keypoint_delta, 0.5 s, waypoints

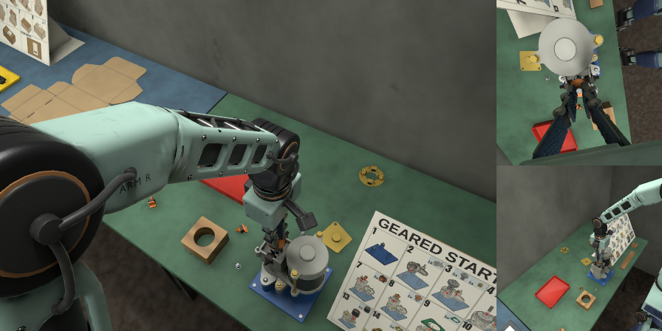R -9 672 332, -1 100 -1, -58 -1 -81, 11. Base. Camera 1719, -8 79 61, 100 10 0

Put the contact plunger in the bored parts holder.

R528429522497499497502499504 B500500500
